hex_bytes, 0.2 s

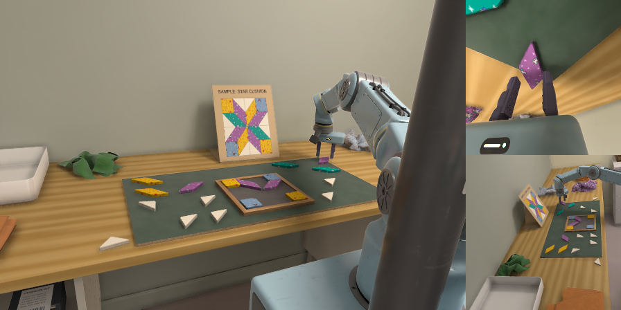R 341 366 1146, 3 100 9, -94 -1 34, 38. Base. Camera 405, 1 32 95, 100 -4 0

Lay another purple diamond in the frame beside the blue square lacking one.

8037EE863800800800788800800800
